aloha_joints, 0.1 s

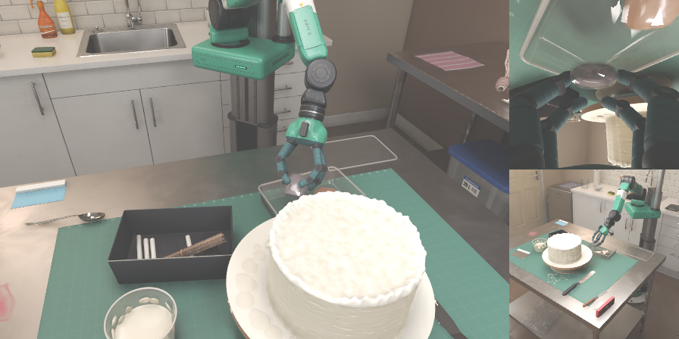R joints -54 58 83 -65 28 13, 543 479 99, 59 7 -81, -12 99 0, 46, tips 18 -30 146, 18 32 147, -18 17 144, -18 -17 144. Torso joints 936. Camera 1219 745 638, -72 -40 -57, -49 87 0
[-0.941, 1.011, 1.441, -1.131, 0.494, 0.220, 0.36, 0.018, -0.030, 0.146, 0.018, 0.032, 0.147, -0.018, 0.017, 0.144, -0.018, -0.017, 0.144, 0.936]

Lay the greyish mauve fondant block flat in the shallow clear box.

[-0.941, 1.033, 1.434, -1.155, 0.488, 0.248, 0.25, 0.018, -0.021, 0.144, 0.018, 0.017, 0.143, -0.018, 0.017, 0.144, -0.018, -0.017, 0.144, 0.936]
